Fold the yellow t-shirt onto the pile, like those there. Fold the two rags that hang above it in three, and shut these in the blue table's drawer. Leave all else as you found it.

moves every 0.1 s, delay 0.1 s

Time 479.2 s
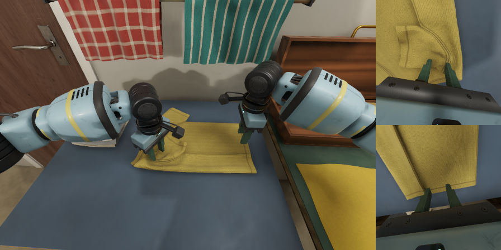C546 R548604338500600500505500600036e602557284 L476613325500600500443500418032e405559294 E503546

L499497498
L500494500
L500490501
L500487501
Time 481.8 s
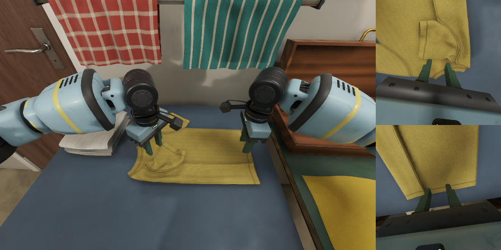C546 R548604328500600500505500600036e608558281 L475604325500600500443500418032e405555295 E503546

R499500490 B510500500
R500500491 B510500500
R500500491 B509500500
R500500492 B508500500
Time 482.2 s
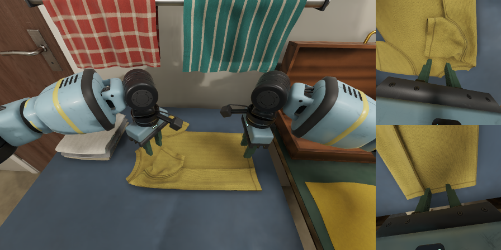C546 R547604324500600500506500600036e610558280 L475604325500600500443500418032e405555295 E503546

R499500493 B507500500
R499500494 B506500500
R500500495 B505500500
R500500496 B504500500
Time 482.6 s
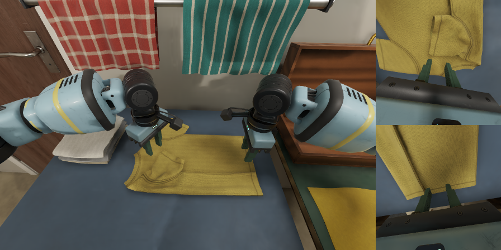C546 R547604321500600500505500600036e611559278 L475604325500600500443500418032e405555294 E503546

R500500497
hold
hold
hold
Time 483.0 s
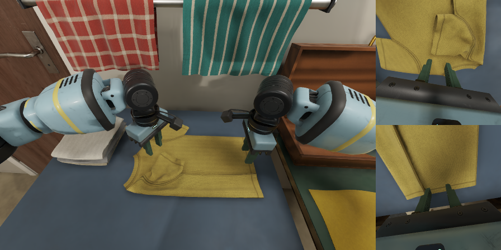C546 R547604320500600500505500600036e611559278 L475604325500600500443500418032e405555295 E503546

hold
hold
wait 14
R501500504500500501500 L504500504501500501500
R503500508500500503500 L509500509502500503500
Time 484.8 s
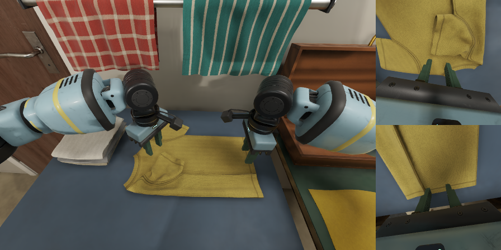C546 R547604321500600500505500600036e611559278 L476604326499600501443500418032e406555295 E503546

R505500512500500505500 L514500515503499505500
R505501515500500506497 L516500519504499507500
R504501517501500507500 L517500523505499508500
R504501518501500509500 L518501525506499509503
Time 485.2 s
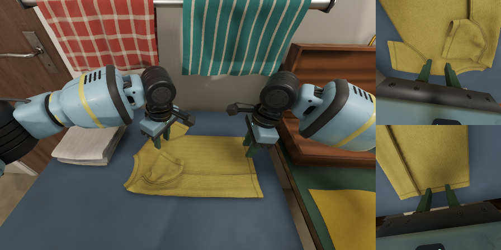C546 R549604327491600500505500600033e612560277 L483604334489599506444499417032e418553299 E503546

R503501518501500509500 L516501526507499509500
R502502518501500509500 L513501525507499509500
R500502516500500509500 L510501525507499509500
R500502515500500509497 L507501524506499510500
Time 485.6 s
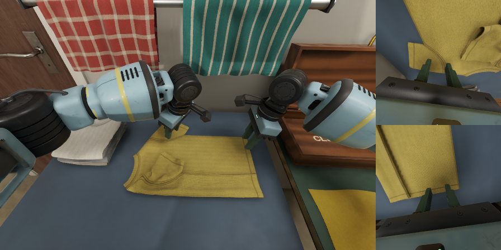C546 R550605335477597501505500600033e613562276 L489605345475596515446500416035e434551302 E503546

R499503514501500508500 L504501523506499510500
R498503513501501508500 L502502523507499509500
R497504511500500507500 L500503523506500507500
R497506510501500505500 L498505521504500505500
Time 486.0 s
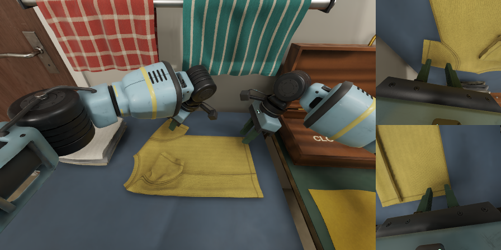C546 R550607340466594501505500600030e612564276 L490606356462590523447500415035e446550301 E503546

R496509508501500503500 L496510518502500503500
R496512506 L495514515
R496510504 L495513511
R497507502 L495509507
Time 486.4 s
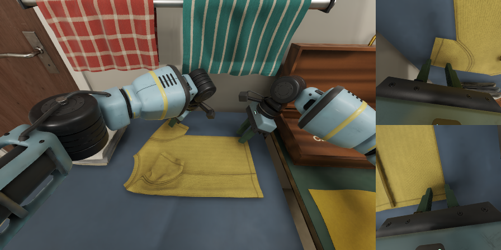C546 R549610343464593502506500600030e609566277 L488611363460588524447500415035e451553301 E503546

R497507501 L498505504
hold
hold
L500500501
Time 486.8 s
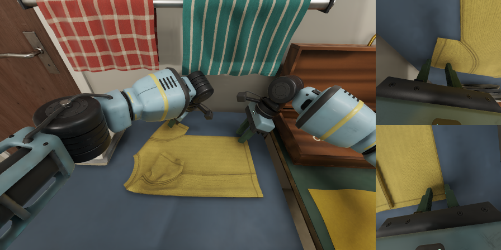C546 R549611344466594503506499600030e609566278 L488612363460588525447500415035e451553300 E503546

hold
hold
R496501500
R496498500499499501500
R496496500499499499500
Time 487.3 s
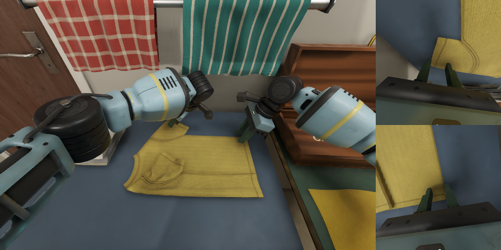C546 R548611343466594502506500600030e608566278 L488612363460588525447500415035e451553300 E503546

R497495500499499497500
R497498499500500495500e496492505
R497501500500500494500
R496506500500500494500
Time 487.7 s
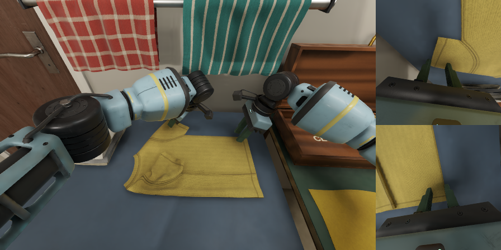C546 R546610343471596501505500600030e606563280 L488612364460588525447500415035e451553300 E503546

R495509500500500494500
R495509500500500494500
R497509500500500496500
R498505499500500498500
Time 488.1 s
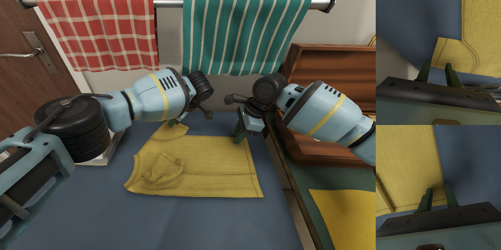C546 R544613343480598501505500600030e603564282 L488612363460588525447500415035e451553300 E503546

hold
R500501500
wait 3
R500501500 L499501501
R499502500 L499503501
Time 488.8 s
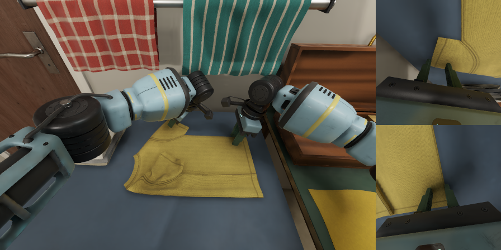C546 R544614343481598501505500600030e602564282 L488612364460588525447500415035e451553300 E503546

R499503500 L498504501
L499503501
R500503500 L499503501
L499503501
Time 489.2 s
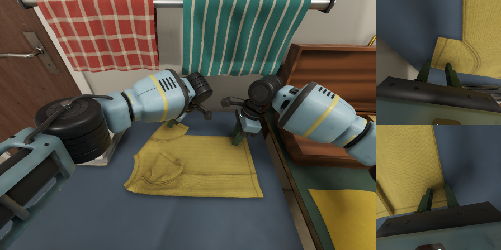C546 R544614343481598501505500600030e602564283 L487613364460588525447500415035e451554300 E503546

R500504500 L499503501
L498504501
hold
hold
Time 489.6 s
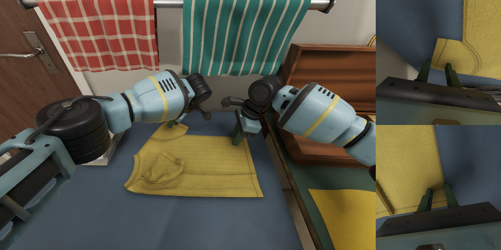C545 R544614344481598501505500600030e602564283 L487614364460588525447500415035e451554300 E503546

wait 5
R500503500
hold
R500504500500500500496 L499504500500500500496
L498504499
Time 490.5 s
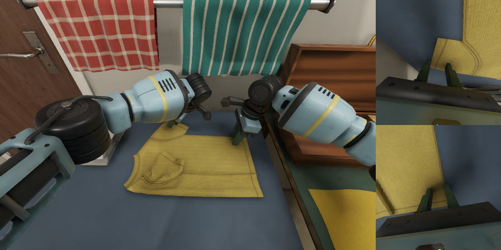C545 R544614344481598501505500600027e602564283 L487614364460588525447501415031e451554300 E503546

R500504499499500500495 L498504498499500500494
R500504498 L498504498
R500504498500500500496 L498504498499500500495
R500504497 L497504498
